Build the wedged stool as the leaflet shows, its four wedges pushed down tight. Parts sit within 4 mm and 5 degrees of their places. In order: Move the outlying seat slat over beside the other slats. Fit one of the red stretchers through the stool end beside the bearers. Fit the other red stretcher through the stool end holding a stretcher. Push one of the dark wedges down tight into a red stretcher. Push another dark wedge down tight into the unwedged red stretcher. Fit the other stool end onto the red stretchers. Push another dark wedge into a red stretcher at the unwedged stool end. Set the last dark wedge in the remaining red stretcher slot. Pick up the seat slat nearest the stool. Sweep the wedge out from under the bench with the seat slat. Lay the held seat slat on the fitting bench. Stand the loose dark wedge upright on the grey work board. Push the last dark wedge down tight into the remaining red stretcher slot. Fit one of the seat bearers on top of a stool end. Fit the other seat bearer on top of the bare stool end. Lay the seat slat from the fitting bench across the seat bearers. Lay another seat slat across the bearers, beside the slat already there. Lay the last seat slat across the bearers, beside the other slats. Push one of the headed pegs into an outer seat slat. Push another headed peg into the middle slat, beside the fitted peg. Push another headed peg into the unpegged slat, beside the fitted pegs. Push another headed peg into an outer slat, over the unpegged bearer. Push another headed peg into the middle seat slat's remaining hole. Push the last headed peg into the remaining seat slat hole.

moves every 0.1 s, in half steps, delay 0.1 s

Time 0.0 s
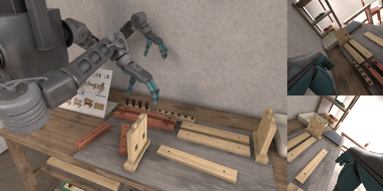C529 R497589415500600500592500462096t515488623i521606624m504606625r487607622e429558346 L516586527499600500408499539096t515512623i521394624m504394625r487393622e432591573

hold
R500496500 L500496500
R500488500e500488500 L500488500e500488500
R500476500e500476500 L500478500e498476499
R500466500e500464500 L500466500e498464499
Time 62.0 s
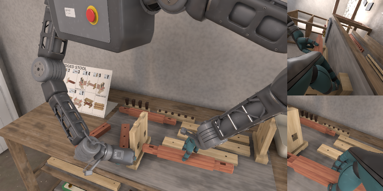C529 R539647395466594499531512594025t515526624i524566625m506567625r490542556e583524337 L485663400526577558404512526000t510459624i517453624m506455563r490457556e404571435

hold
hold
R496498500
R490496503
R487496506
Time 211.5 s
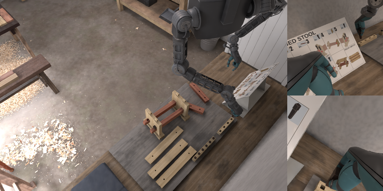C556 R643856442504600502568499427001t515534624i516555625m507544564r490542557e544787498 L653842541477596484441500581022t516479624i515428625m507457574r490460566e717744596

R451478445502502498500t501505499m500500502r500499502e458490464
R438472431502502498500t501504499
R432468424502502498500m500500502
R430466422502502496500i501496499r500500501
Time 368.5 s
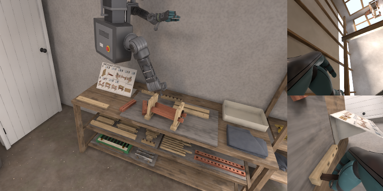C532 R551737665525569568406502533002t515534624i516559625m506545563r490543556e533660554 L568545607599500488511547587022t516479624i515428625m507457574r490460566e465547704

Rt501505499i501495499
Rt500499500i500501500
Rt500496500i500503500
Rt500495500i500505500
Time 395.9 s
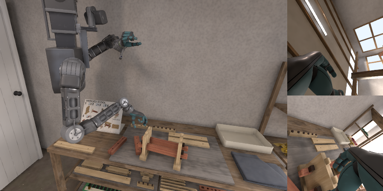C520 R496647492518597482595488530058t515510624i523583626m506583625r490541566e408621423 L491501468589500453541547578022t516479624i515428625m507457574r490460566e429502595

R469544596481520481500e519516580
R473560582484516483500e550506549
R482580560492508490500e559498522
R489596533e538496511
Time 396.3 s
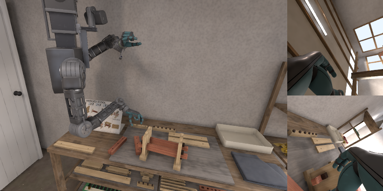C520 R490659509526592470596480521058t515510624i523583626m506583625r490541566e415623435 L491501468589500454541547578022t516479624i515428625m507457574r490460566e429503595

R493606515e512498512
R496604507e499502513
R500596500e501502514
R501578498
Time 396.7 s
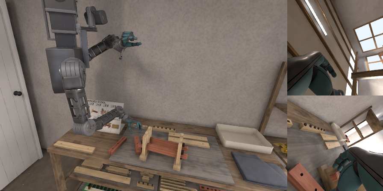C520 R489680511526592470596480521058t515510624i523583626m506583625r490541566e417623438 L491501468589500453541547578022t516479624i515428625m507457574r490460566e429503595

R500558500
R498536499
R500516500
R500504500
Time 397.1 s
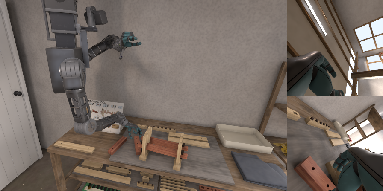C520 R489689511526592470596480521058t515510624i523583626m506583625r490541566e417623440 L491501468589500453541547578022t516479624i515428625m507457574r490460566e429503595

hold
hold
R507518497
R514536497500502500500
R516540496
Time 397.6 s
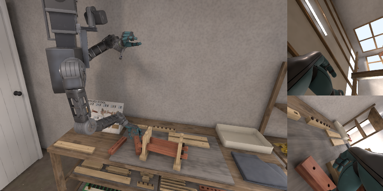C520 R490692511525592470596480521058t515510624i523583626m506583625r490541566e418623441 L491501468588500453541547578022t516479624i515428625m507457574r490460566e429503595

R514536497
R510532492
R508530491
R505526491
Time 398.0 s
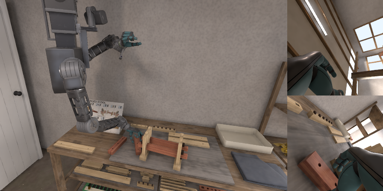C520 R493699510525592470596480520058t515510624i523583626m506583625r490541566e420623444 L491501468589500453541547578022t516479624i515428625m507457574r490460566e429503595

R504520493
R500512496
R497506498
hold
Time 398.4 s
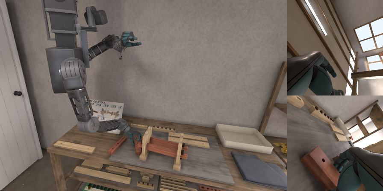C520 R493703509525592470596480520058t515510624i523583626m506583625r490541566e420623444 L491501468588500453541547578022t516479624i515428625m507457574r490460566e429503595

hold
Rt500506500i500495500m500495500
hold
Rm500495500
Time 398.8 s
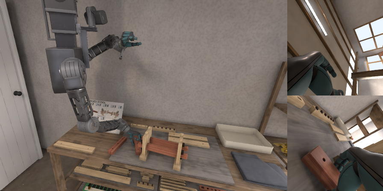C520 R493703509525592470596480520050t515514624i523580626m506580625r490541566e420623444 L491501468588500453541547578022t516479624i515428625m507457574r490460566e429503595

Rt500504500i500495500m500495500
Rt500504500i500495500m500495500
Ri500495500m500495500
Rt500499500i500499500m501500500
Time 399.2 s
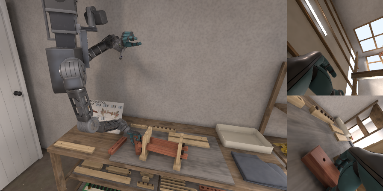C520 R493703509525592470596480520043t515517624i523575626m506575625r490541566e420623444 L491501468588500453541547578022t516479624i515428625m507457574r490460566e429503595

Rt501508499i500496499m500497499r500500499
Rt501517497i499492499m500493498r500500497
Rt502524495i499489498m499490497
R500500500t502522495m500490497r500500497
Rt502523495i499487498m500488497r500500497
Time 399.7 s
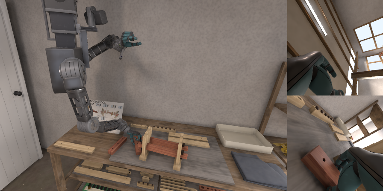C520 R493703509525592470596480520039t515520624i523574626m506574625r490541562e420623444 L491501468588500453541547578022t516479624i515428625m507457574r490460566e429503595

hold
Rr500500497
Ri499488497r500501497
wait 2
Rr500501498
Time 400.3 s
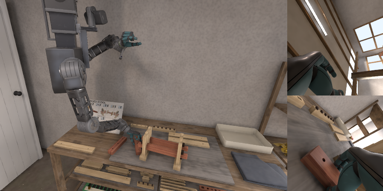C520 R493703509525592470596480520039t515519624i524573625m507574625r490542557e420623444 L491501468588500453541547578022t516479624i515428625m507457574r490460566e429503595

R499500502
R491498506
R482494515
R477490519
R477490519
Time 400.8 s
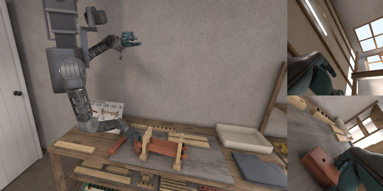C520 R490702511525592470596480520039t515519624i524573625m507574625r490542556e418623445 L491501468588500453541547578022t516479624i515428625m507457574r490460566e429503595

R478488517
R477484519t503524494i499489498m499489497r500501500
R475478522
R470474526e491502504
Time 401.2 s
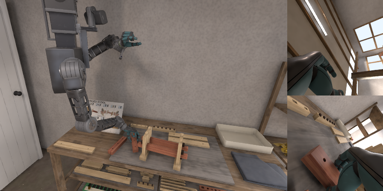C520 R485699515525592470596480520039t516519624i524573625m506573625r490543556e416623446 L491501468588500453541547578022t516479624i515428625m507457574r490460566e429503595

R470474526
R476476520
R487486511
hold
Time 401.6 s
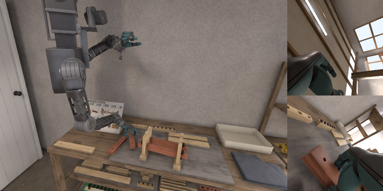C520 R480694519525592470596480520039t516519624i524573625m506573625r490543556e414624447 L491501468588500453541547578022t516479624i515428625m507457574r490460566e429503595

hold
R500498500
hold
R500486500t500524494
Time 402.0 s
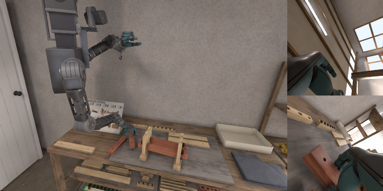C520 R480694519525592470596480520039t516519624i524573625m506573625r490543556e414624447 L491501468588500453541547578022t516479624i515428625m507457574r490460566e429503595

R500464500
R502434501
R500410500
R500394500
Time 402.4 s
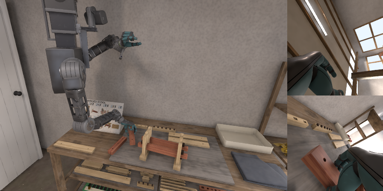C520 R480682519525592470596480520039t515519624i524573625m506573625r490543556e412624444 L491501468588500453541547578022t516479624i515428625m507457574r490460566e429503595

R501386503500502500500e501498487
R504384500
R511384497
R524392487500502500500
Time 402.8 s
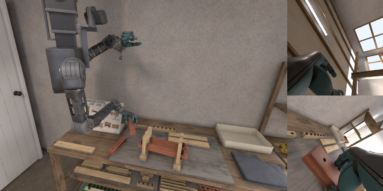C520 R481658519525592470596480520039t515519624i524573625m506573625r490543556e413624442 L491501468588500453541547578022t516479624i515428625m507457574r490460566e429503595

R547402477500506500500
R570424466498510499500
R590448456497514501500e553492504
R600472451497516501500e577484489
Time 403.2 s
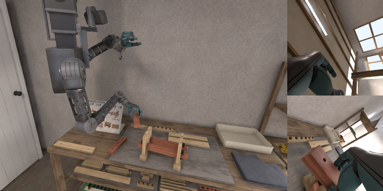C520 R494642512523592468597481514039t515519624i524573625m506573625r490543556e420623443 L491501468589500453541547578022t516479624i515428625m507457574r490460566e429503595

R605488447497516501500e581480482
R606498445497516501500e582474477
R603500446499516502500e571474483
R606498445500514500500
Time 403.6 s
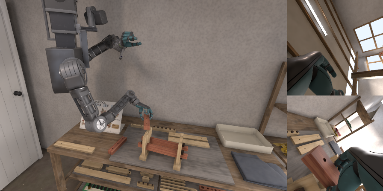C520 R515641501518592464598482503039t515519624i524573625m506573625r490543556e437618439 L491501468589500453541547578022t516479624i515428625m507457574r490460566e429503595

R605498447500514500500
R603498446497514501500
R604498449497516501500
R605498447497516501500
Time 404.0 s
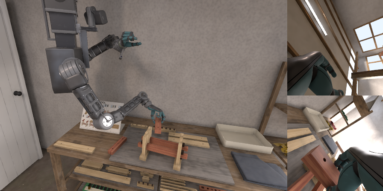C520 R540641488512591461598483491039t515519624i524573625m506573625r490543556e447613441 L491501468589500453541547578022t516479624i515428625m507457574r490460566e429503595

R602498448499514502500
R603498446499514502500
R603498446498514499500
R598502450498512499500
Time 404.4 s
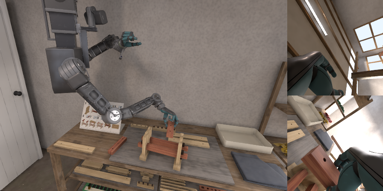C520 R559641478507591460597484482039t515519624i524573625m506573625r490543556e459604446 L491501468589500454541547578022t516479624i515428625m507457574r490460566e429503595

R588508455498512499500
R564518469500508500500
R533532485500504500500
R508536495
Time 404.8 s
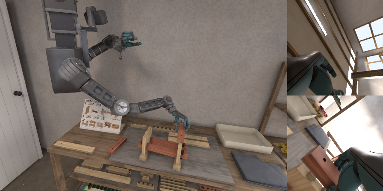C520 R573644471504591459596485476039t515519624i524573625m506574625r490543556e467595452 L491501468589500453541547578022t516479624i515428625m507457574r490460566e429503595

hold
hold
hold
R500500500
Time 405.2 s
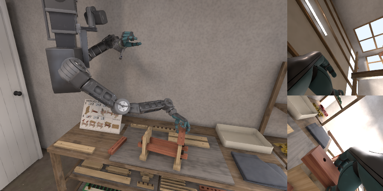C520 R573647471505591459596484476039t515519624i524573625m506573625r490543556e467595452 L491501468588500453541547578022t516479624i515428625m507457574r490460566e429503595

R503504502
R507512507501502498500
R506514509
R503508507
